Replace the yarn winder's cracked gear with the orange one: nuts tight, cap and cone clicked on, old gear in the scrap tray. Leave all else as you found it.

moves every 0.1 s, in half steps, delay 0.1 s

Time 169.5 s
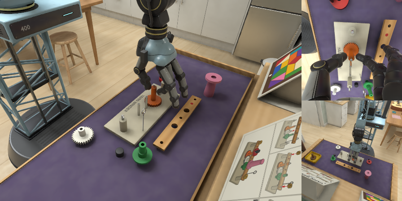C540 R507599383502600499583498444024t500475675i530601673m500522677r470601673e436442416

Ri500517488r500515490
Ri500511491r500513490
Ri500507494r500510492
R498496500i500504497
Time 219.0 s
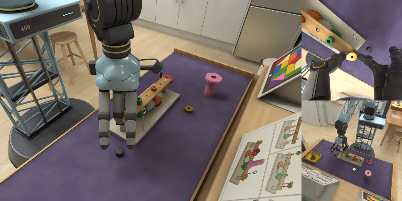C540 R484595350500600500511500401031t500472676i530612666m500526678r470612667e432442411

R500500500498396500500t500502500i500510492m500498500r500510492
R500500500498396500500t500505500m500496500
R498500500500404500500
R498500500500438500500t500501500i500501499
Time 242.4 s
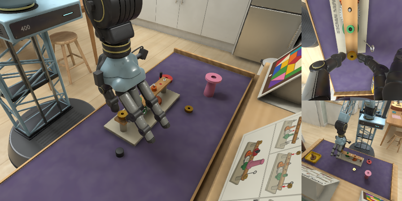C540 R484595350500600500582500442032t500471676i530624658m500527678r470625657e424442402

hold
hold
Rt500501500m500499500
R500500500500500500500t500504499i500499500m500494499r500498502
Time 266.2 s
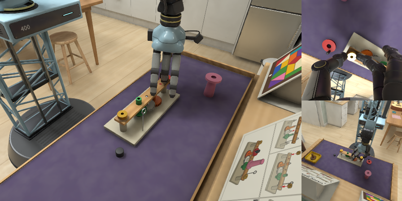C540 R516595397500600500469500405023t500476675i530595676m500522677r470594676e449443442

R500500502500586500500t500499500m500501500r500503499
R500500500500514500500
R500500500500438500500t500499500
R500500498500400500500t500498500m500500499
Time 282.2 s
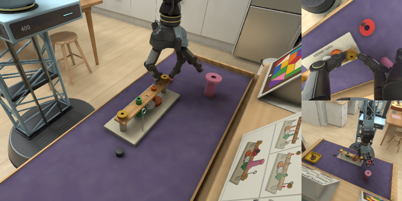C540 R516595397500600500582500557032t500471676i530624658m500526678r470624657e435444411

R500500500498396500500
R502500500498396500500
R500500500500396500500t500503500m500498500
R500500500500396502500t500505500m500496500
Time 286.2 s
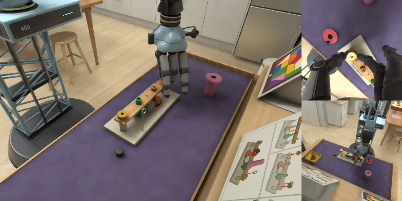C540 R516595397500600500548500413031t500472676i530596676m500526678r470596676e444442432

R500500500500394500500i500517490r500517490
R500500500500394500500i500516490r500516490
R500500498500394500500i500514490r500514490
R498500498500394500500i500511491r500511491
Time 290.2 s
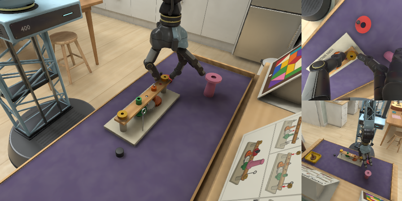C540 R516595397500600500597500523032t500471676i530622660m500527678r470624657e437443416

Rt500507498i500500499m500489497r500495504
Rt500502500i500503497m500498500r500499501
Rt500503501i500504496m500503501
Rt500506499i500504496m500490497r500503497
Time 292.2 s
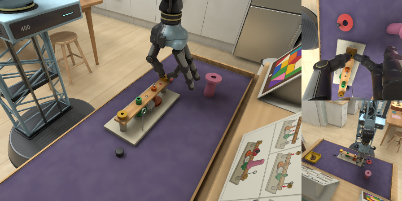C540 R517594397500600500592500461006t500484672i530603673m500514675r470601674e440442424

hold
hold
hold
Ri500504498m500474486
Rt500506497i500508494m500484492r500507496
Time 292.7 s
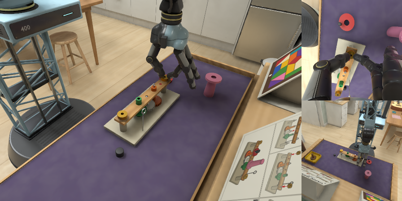C540 R517594397500600500594499465006t500484672i530603673m500514675r470601674e440442424

Rt500494502i500516489m500502500r500513491
Rt500486504i500512491m500514503r500522484
Rt500484504i500512490m500516503
Rt500483504i500509493r500512491
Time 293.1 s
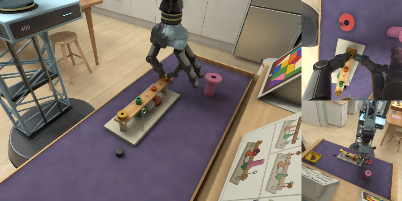C540 R517593397500600500594499465017t500480673i530617663m500520677r470617663e440442424

Rt500487502m500505501
Rt500497500
Rt500501500
Rt500503500
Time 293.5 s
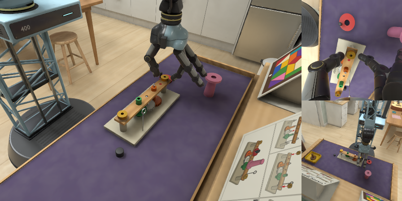C540 R517594397500600500594500465040t500466676i530625657m500529678r470624658e440442424

Rr500502498
hold
hold
R500488500
R501476504500498500500t500499500m500501500
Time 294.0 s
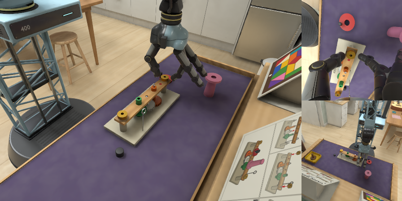C540 R517594397500600500594500465037t500469676i530625657m500529678r470623659e440442424

R502476520500492500500t500495500m500505500
R505486540500486500500t500492500m500508500
R510502565500478502500t500489500m500510500
R511514583500472502500t500488500m500511500
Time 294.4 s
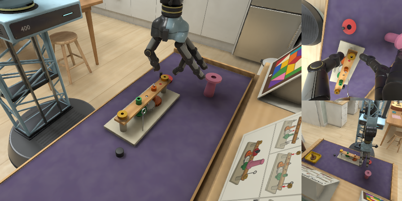C540 R518590404500600500597500474050t500462676i530625657m500536678r470623659e438439427

R509530588500470502500t500490500m500510500
R508538578500474500500
R507540552500482500500m500503500
R503536528502490500500
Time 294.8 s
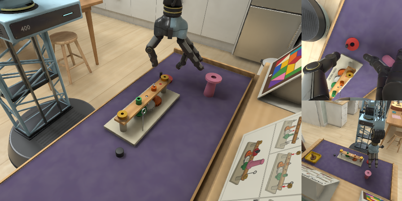C540 R520597420500600499600500492069t500453676i530625657m500545678r470623659e443442431

R499522508
hold
hold
hold
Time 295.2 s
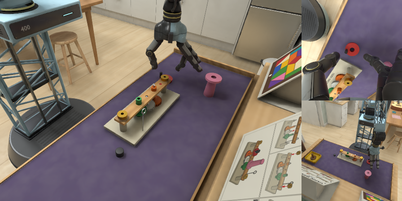C540 R520600421500600500600500494069t500453676i530625657m500545678r470623659e444443431

R502516498t500502500m500498500r500502498
R502532500t500503499i500498501m500495499r500501499
R502548500t500501500i500500499m500499500r500502498
R502552500i500501499r500503497
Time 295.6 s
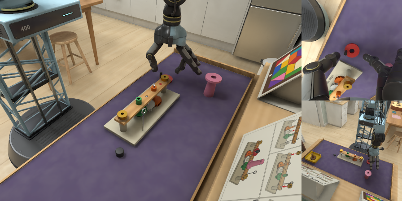C540 R520604421499600501600501494065t500454676i530623658m500542678r470622660e446445430

R500542500498500498500m500501500
R500530500r500504496
hold
hold
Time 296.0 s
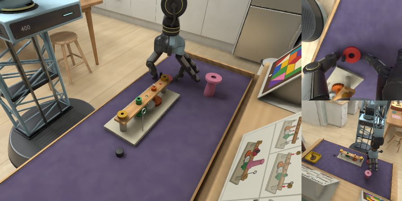C540 R520612421500600500600500493066t500454676i530625656m500543678r470622660e452450430

R500500498
Rt500502500m500498500r500503497
Rt500505500m500495500
R500500500t500505500
Rt500505500m500495500
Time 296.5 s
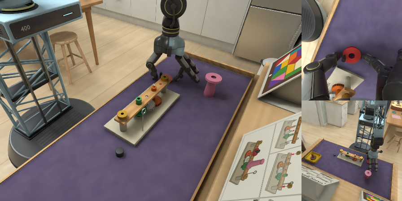C540 R520612421500600500600500494061t500456676i530625656m500540678r470621660e452450430

Rt500505500m500495500
Rt500501500m500499500
Rt500505499i500497503m500495499r500502498
Rt500507498i500493506m500491498r500498502
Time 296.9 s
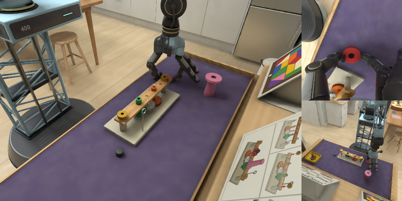C540 R520612421500600500600500494054t500459676i530625657m500537678r470621660e452450430

Ri500493506r500494505
Ri500492506m500491499r500492506
Ri500492506r500492506
Ri500492506m500491498r500494504
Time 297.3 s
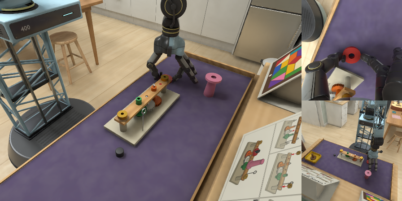C540 R520612421500600500600500494051t500461675i530615665m500536678r470613667e452450430

Ri500492505r500494504
R500496500i500492505r500495503
R500484500i500492505r500495503
R500466498500502500500t500506499i500492505r500495503
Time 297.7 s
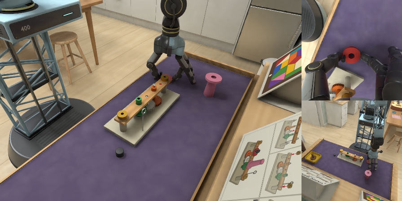C540 R520612421500600500600500494051t500461675i530607670m500535678r470607671e452449430

R496440491500504500500i500492504r500495502
R493418481500508500500
R485412464502514500500r500497502
R480418447502522502500i500496501r500494503
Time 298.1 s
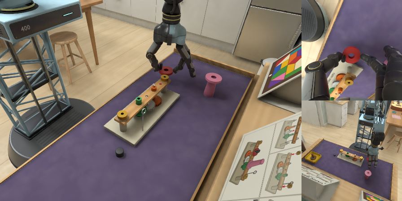C540 R519599418501600499599499489051t500461675i530598675m500535678r470601673e445443431

R475434427500528502500
R471448418500532502500i500498501r500498501
R468466412500534500500r500498500
R467480408500536500500
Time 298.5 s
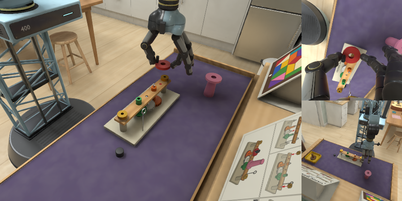C540 R513585401500600500594500467051t500461675i530595676m500535678r470597676e433436428

R468498410500534500500
R471508418498532502500
R479518439498524502500
R487520464498514500500
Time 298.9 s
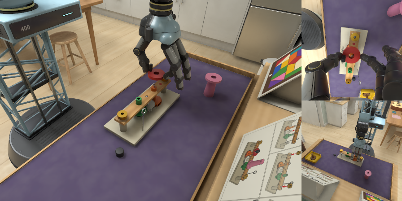C540 R507586385499600500584500446051t500461675i530595676m500535678r470595676e433437423

R493516483500506500500
hold
hold
hold
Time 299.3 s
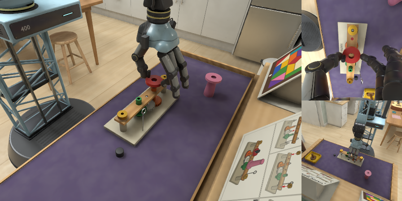C540 R507588383499600500583500444051t500461675i530595676m500535678r470595676e433438422

hold
R500500500
R500504500498500498500
R500508500
R500512502
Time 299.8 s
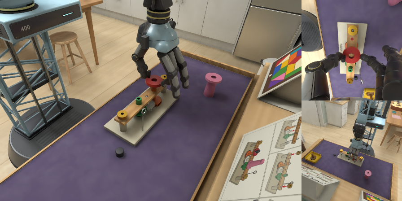C540 R507589383500600499583499444051t500461675i530595676m500535678r470595676e433438422

R502512500
R500512500
R500512500
R500512500
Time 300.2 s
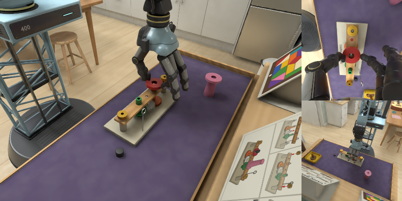C540 R507592383500600499583499444051t500461675i530595676m500535678r470595676e435439421

R500512500
R500512500
R500512500
R500512500
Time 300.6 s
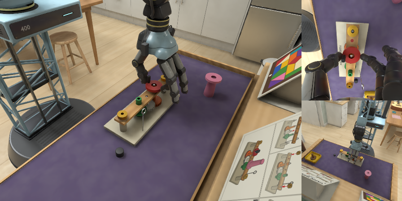C540 R507594383500600499583499444051t500461675i530595676m500535678r470595676e436441421

R500510500
R500508500
R500504500
hold
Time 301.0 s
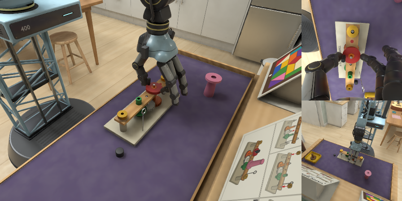C540 R507596383500600499583499444051t500461675i530595676m500535678r470595676e437441420

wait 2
Rt500503500m500496499
Rt500499500m500500501
Rm500501500
Rt500499500
Rt500499500m500501500
Rt500498500i500502499m500502500r500502499
Rt500494500i500506497m500506500r500505498
Ri500516491r500515492
Rt500497500i500520488r500517491
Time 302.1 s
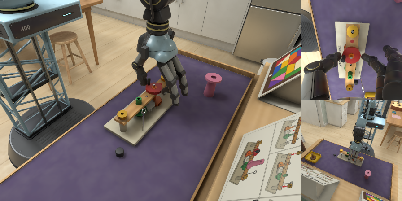C540 R507596383500600499583499444062t500456676i530601673m500541678r470601673e437441420

Ri500519487r500516490
Ri500514490r500514490
Ri500509493r500511491
Ri500506496r500508493
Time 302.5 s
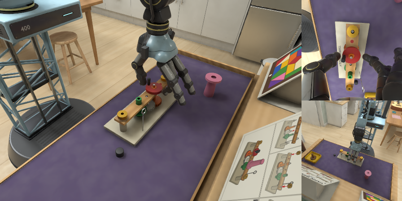C540 R507596383500600499583499444064t500455676i530621660m500543678r470620661e437441420

hold
hold
R500488500r500501499
R500470500
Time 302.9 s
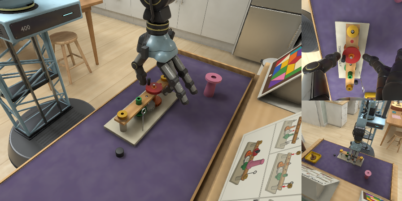C540 R507595383500600499583499444064t500455676i530624657m500543678r470624657e437441420

R500452500r500501500
R500442500
R515448505t500496500m500504500
R537460514
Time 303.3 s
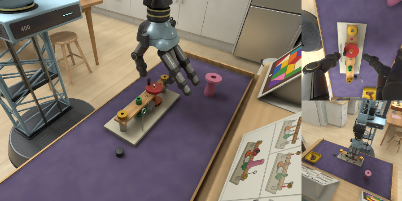C540 R507586383500600499583499444065t500455676i530624657m500543678r470625656e433438422

R567476523t500497500
R592484528
R605490532
R610494535
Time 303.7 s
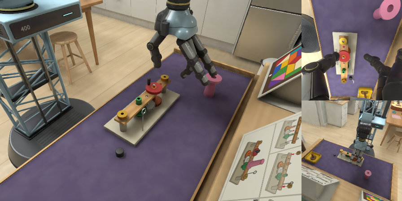C540 R522581387500600499583499444071t500452676i530624657m500546678r470625657e437439425

R610500535
R610502535502500498500
R608508534
R603512531
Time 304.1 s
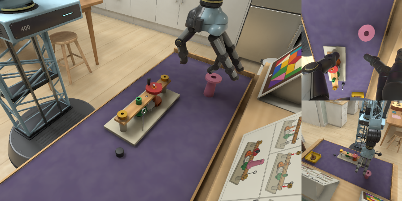C540 R544581395500600499583500444071t500452676i530624657m500546678r470625657e450449427

R586518527
R558522518
R530516509
R510508500
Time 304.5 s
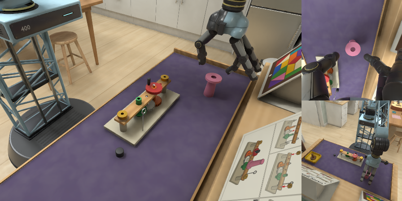C540 R560585399500600499583500444071t500452676i530624657m500546678r470625657e462461429

hold
hold
R500500500t500501500
R500512500m500498500
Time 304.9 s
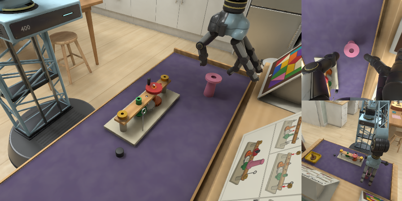C540 R561585399501600499583499444071t500452676i530624657m500546678r470625657e462461429

R500526500t500505500i500496503m500493500r500497502
R500538500t500501500i500500499m500499500r500499500
R500542500i500501499r500501499
R498534500m500502500
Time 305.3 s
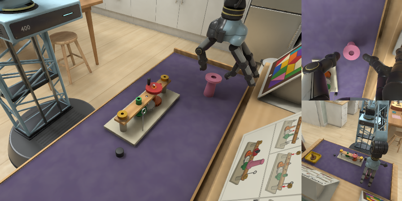C540 R561592399500600499583499444066t500454676i530623658m500544678r470623658e464464428

R498524500
R500510500
hold
hold
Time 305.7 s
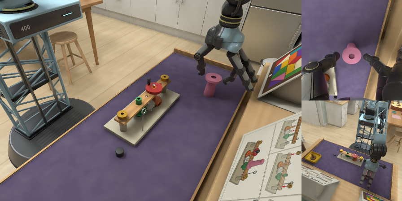C540 R561595399500600499583499444067t500453676i530624657m500544678r470625657e465466428

Rt500502500m500499500
Rt500505500m500495500
hold
Rt500505500m500495500
Rt500505500m500495500
Rt500501500m500499500
